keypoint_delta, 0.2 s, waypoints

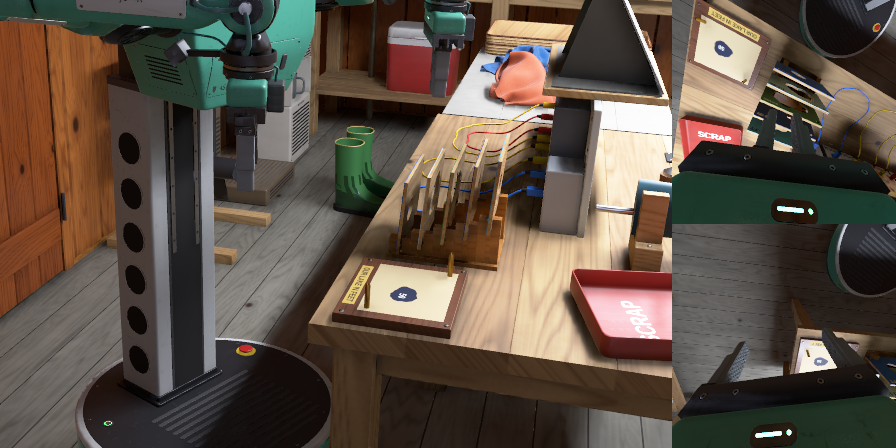R -100 371 1135, -1 100 0, -4 0 100, 101. L 171 324 1429, -2 100 2, -4 -2 100, 20. Base. Camera 612, 1 37 93, 100 -4 0

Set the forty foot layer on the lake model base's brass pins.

R558535524536500506465500493 L533516510485500499509501503 B500500500
